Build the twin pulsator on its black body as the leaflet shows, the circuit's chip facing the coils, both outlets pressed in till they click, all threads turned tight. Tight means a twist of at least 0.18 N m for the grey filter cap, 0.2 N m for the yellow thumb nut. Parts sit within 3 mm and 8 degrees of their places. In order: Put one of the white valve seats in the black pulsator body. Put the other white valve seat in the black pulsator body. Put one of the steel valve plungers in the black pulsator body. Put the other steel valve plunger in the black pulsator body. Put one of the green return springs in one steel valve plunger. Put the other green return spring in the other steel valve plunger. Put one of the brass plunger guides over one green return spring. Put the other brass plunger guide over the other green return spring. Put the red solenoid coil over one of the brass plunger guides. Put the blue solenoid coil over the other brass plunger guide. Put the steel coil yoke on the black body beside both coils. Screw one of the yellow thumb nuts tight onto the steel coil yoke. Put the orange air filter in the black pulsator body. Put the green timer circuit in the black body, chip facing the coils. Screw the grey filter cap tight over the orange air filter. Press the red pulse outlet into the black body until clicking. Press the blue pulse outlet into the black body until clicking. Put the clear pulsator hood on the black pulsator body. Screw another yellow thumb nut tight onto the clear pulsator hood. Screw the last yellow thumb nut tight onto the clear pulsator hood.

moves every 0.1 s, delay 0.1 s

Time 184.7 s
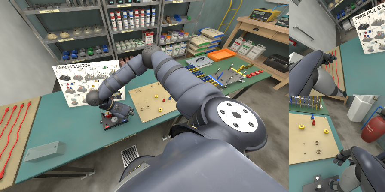C551 R477634330502597525596505472043t515518624i524576625m507577625r490540566l479539559e514553350 L367567291500600500563500423096t515512623i521394624m504394625r487393622l472396602e373561204 E461551

R546503525494507499500
R546503525494507499500
R546503525494507499500
R546503525494507499500
R546502525494507500500
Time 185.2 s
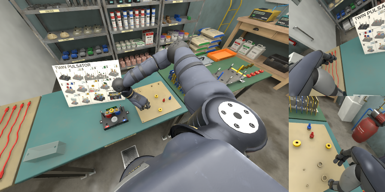C551 R502635343506599513592500460043t515518624i524576625m507577625r490540566l479539559e542552354 L367567291500600500563500423096t515512623i521394624m504394625r487393622l472396602e373561204 E461551

R546502525495507500500
R547503525495507500500
R547503525494507500500
R546503525494507500500
R541505522495507500500
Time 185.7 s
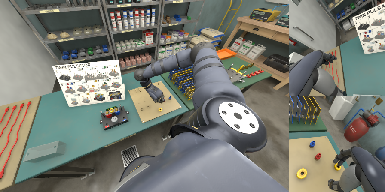C551 R526636356506600501586496448043t515518624i524576625m507577625r490540566l479539559e566553351 L367567291500600500563500423096t515512623i521394624m504394625r487393622l472396602e373561204 E461551

R535508518496506500500
R523508512497504500500
R510504506
hold
hold
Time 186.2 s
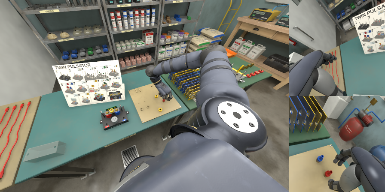C551 R537639362506600496582493443043t515518624i524576625m507577625r490540566l479539559e572554348 L367567291500600500563500423096t515512623i521394624m504394625r487393622l472396602e373561204 E461551

hold
hold
Rt500504500i500496500m500496500
R500502501t500511500i500488500m500489500
R500507501m500489500
R500512500t500510500m500489500
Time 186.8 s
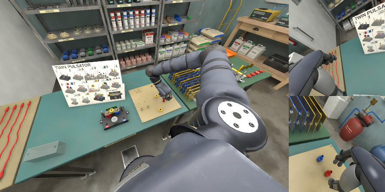C551 R537640362506600496582493444030t515524624i524569625m507570625r490540566l479539559e572554349 L367567291500600500563500423096t515512623i521394624m504394625r487393622l472396602e373561204 E461551

R500514500t500502500i500495500m500495500
R500513500t500502500m500497500
R500508500t500499500i499500500
Rt500505499i499498499m500497499r500500499l500500499
Rt500502500i500499500m500499500r500501500l500499500
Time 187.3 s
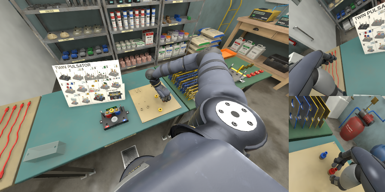C551 R537645362506600496582493443018t515530624i524562625m507562625r490540566l479539559e570556349 L367567291500600500563500423096t515512623i521394624m504394625r487393622l472396602e373561204 E461551

Rt500504499i500497499m500498499
Rt500500501i500499501m500498501l500500501
Rt500502501i500497501m500496501
Rt500502501i500497501
Rt500504500i500494500m500495500r500499500
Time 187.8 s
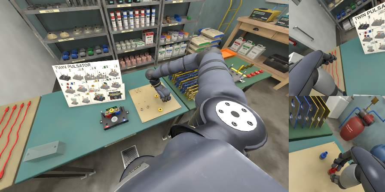C551 R537645362506600496582493444009t515534625i524559626m507558626r490541566l478539560e570556349 L367567291500600500563500423096t515512623i521394624m504394625r487393622l472396602e373561204 E461551

Rt500505500i500493500m500494500
Rt500505500i500493500m500494500
Rt500503500m500499499
Rt500504498i499497498m499498498r500500499l501500499
Rt501509496i499496497m499496497r500500497l501500497
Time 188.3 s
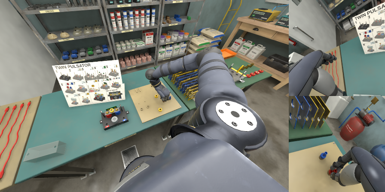C551 R537645362506600497582493443002t515536625i524553626m507554625r490540566l478539560e570556349 L367567291500600500563500423096t515512623i521394624m504394625r487393622l472396602e373561204 E461551

Rt501508497i499497498m499496498
R499498499t501506498m500497499r500500497l501500497
R496488497i498495499r500500497l500500498
R490479495r500500497l500500498
R474482488m500499500l500501498
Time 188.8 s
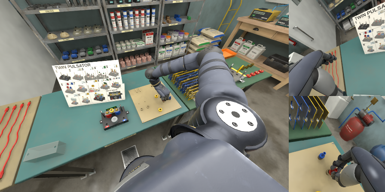C551 R535641361506600497582493444000t515538624i524554626m506552625r490540561l479539556e571555349 L367567291500600500563500423096t515512623i521394624m504394625r487393622l472396602e373561204 E461551

R459490480e474496509
R452494476r500501499l500501498
R451494476
R452495475
R452495475i499494498r499501499
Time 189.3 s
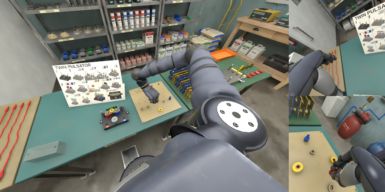C551 R511637349506600497582493444000t515538624i524554626m506552625r491541560l479540553e553555353 L367567291500600500563500423096t515512623i521394624m504394625r487393622l472396602e373561204 E461551

R452494476
R452494476e457501501
R452495476e456501499
R451495476e454502496
R452494476e455504493
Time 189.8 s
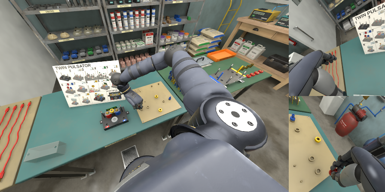C551 R485634336506600497582493444000t515538624i524553626m506552625r490541559l478541553e530556353 L367567291500600500563500423096t515512623i521394624m504394625r487393622l472396602e373561204 E461551

R452493476e457502491
R453495476e457503488
R452495476
R451494476r500501499
R452496475
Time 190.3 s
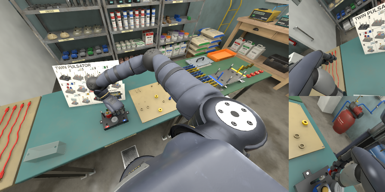C551 R459631323506600496582493444000t515538624i524553626m506552625r490541559l478541553e505559346 L367567291500600500563500423096t515512623i521394624m504394625r487393622l472396602e373561204 E461551

R453498476
R456504478
R468517484
R482527491t501506498i498494497
R494521498t501507498i499495498m500497498l500501499
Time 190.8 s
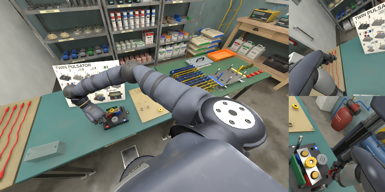C551 R440637313506600496582493443000t515538624i524553626m506552625r490542558l478540553e487565332 L367567291500600500563500423096t515512623i521394624m504394625r487393622l472396602e373561205 E461551

Rt501506498r500501499
Rt501505499i499496499m500498499
hold
R500500499l501500501
R500502499501500498500r500499501
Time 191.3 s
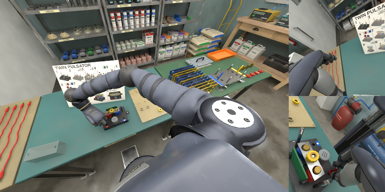C551 R440639313506600497582493444000t515538624i524553626m506551625r490543557l478541552e486566331 L367567291500600500563500423096t515512623i521394624m504394625r487393622l472396602e373561204 E461551

R500504499502500497500
R500506499502500497500e497509494
R501508500e499512496
R500510500e499512496
R500512500e500511496
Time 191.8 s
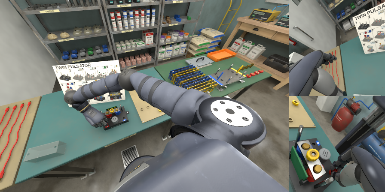C551 R440642313510600499582491443000t515538624i524553626m506551624r490542558l479541553e485570329 L367567291500600500563500423096t515512623i521394624m504394625r487393622l472396602e373561204 E461551

R501515501t501507498
R501518501i499495498m500499500r500501499l500500499
R501517501t501509497r500501498
R500512501
R500507501l500500499
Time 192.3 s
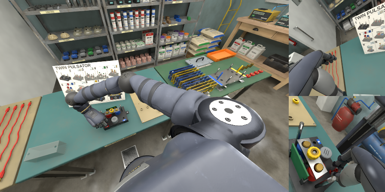C551 R439644313509600499582492443000t515538624i525552626m506549622r490543557l478541552e484572328 L367567291500600500563500423096t515512623i521394624m504394625r487393622l472396602e372561205 E461551

R500501501
R500499501
R500498501i498495498r500500499
Rt501507498
R500498500t500504499i498496499m500500501
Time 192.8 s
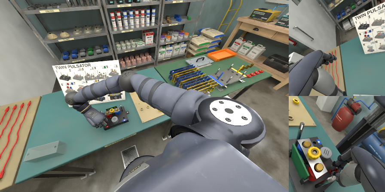C551 R440643312510600499582491443000t515539624i525553626m506550624r490543556l478541551e485571329 L367567291500600500563500423096t515512623i521394624m504394625r487393622l472396602e373561204 E461551

Rt501505499m500499500r500500501
Rt501507498i498495498
Rt501505498i499496498
Rt500502499i500499499m500499499r500500499
Rt500499500i500501500m500501500
Rt500498500i500502500m500502500
Rt500496500i500503500m500504500
Rt500495500i500504500m500505500
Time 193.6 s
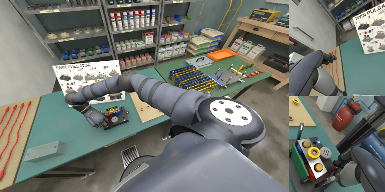C551 R440643313509600499582491443002t515537624i525556626m506552624r490542556l478541551e485571329 L367567291500600500563500423096t515512623i521394624m504394625r487393622l472396602e373561204 E461551

R501500500t500495500i500508499m500510500r500500503l500500503
Rt500498501i499506500m500510501r500499504l500499503
Ri499503500m500506501r500500505l501497504
Rm500501501r500499504l501498505
R500498500r499500503l500500503
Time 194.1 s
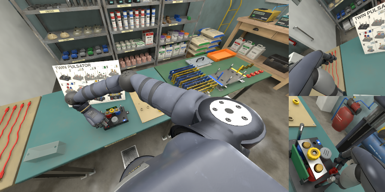C551 R440643313509600499582491443016t515532625i524563626m506563625r490542561l478539555e485571329 L367567291500600500563500423096t515512623i521394624m504394625r487393622l472396602e373561204 E461551

R500486500l500501503
R503474501500499500500t500499500r500500502l500500502
R517477508500492500500
R534486516500485500500
R545495521499482500500r500499501
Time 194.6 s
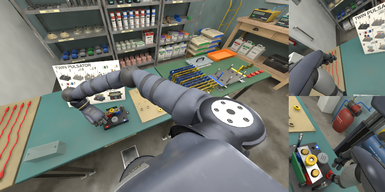C551 R445634315509600500586492450015t515532625i523562626m506562625r490542564l478539559e491565336 L367567291500600500563500423096t515512623i521394624m504394625r487393622l472396602e373561205 E461551

R548500523499481500500
R549502524499480500500r500499501e532479522
R549502523499481500500r500499501e530467519
R550501523500481500500e532471517
R550502523500481499500
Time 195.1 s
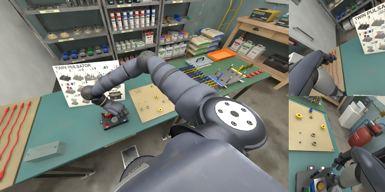C551 R470634327508600502598493483016t515531625i523562626m506562625r490540566l478539559e509554348 L367567291500600500563500423096t515512623i521394624m504394625r487393622l472396602e373561204 E461551

R550502524499481499500
R550502524499481500500
R550502523500481500500
R549501523500481499500
R548501523500481499500
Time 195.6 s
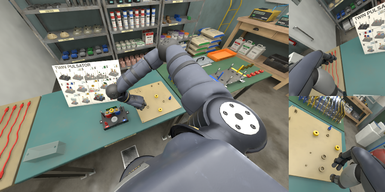C551 R497635340507600503598493519016t515531625i523562626m506562625r490540566l478539559e533548354 L367567291500600500563500423096t515512623i521394624m504394625r487393622l472396602e373561204 E461551

R548502523500481499500
R549502524500481499500
R549502523500481500500e564500491
R549501522500481500500e574511483
R549502522500481500500e579519473
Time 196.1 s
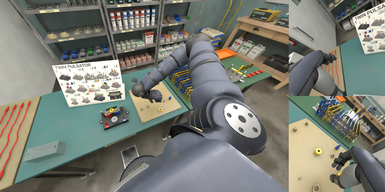C551 R523636353505600504585493552016t515531625i523562626m506562625r490540566l478539559e567548350 L367567291500600500563500423096t515512623i521394624m504394625r487393622l472396602e373561204 E461551

R549502523500481499500e578519463 Le500500500
R547502523501482499500e572516454
R542505520501483500500e557510456
R534507516501486500500
R519505510501492499500
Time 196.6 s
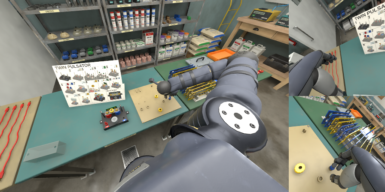C551 R546638364504600505563494577016t515531625i523562626m506562625r490540566l478539559e600554330 L367567291500600500563500423096t515512623i521394624m504394625r487393622l472396602e372561204 E461551

R507502504500497499500
hold
hold
R500506500
R501512500
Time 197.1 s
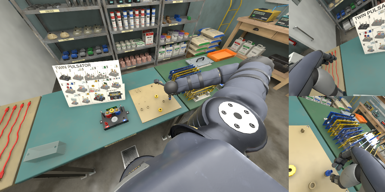C551 R550639366504600506559493580016t515531625i523562626m506562625r490540566l478539559e602555329 L367567291500600500563500423096t515512623i521394624m504394625r487393622l472396602e373561204 E461551

R501515501
R500514501
R499509500
hold
hold
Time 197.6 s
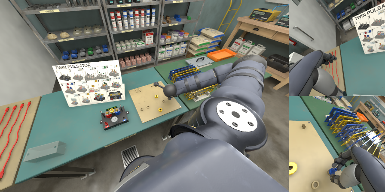C551 R550646366505600506559493580016t515531625i523562626m506562625r490540566l478539559e599555331 L367567291500600500563500423096t515512623i521394624m504394625r487393622l472396602e373561204 E461551

hold
Rt500506500i500494500m500496500
Rt500507500m500495500
Rt500507500i500493500m500495500
Rt500507499i500493499m500495499
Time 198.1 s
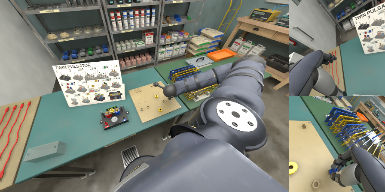C551 R550646366505600506559493580005t515537625i524557626m506558626r490540566l478539559e599555331 L367567291500600500563500423096t515512623i521394624m504394625r487393622l472396602e373561204 E461551

R500498499t500506499i500494499m500495499
R496489498t500504499i500498499m500499499
R488480494t501508498i499497499m500498499r500500499l501500499
R472483486t501511496i498495498m500497498r500500497l501500497e487502511
R457492478m500496498
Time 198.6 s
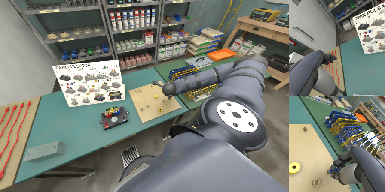C551 R546640364504600506560493580001t515540625i524554626m506556625r490540565l479539559e599555331 L367567291500600500563500423096t515512623i521394624m504394625r487393622l472396602e372561204 E461551

R449498474500500500500t501510497m500495498r500500497
R447497475r500500497l501501498
R449498475l501501498
R450497474r500500497l500501498e440509526
R450497474e437508521
